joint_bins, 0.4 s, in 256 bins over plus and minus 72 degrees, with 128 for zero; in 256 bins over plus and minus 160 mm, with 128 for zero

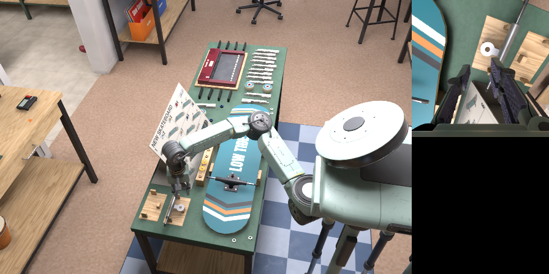R joints 54 111 -82 97 -68 96 -61, 721 -16 114, -1 0 -100, 95 30 -1, 36. Torso joints 601. Base. Camera 336 786 1346, 21 -66 -72, -97 -24 -7

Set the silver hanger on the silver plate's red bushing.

116 128 121 114 126 127 149 75 127 128 128 128
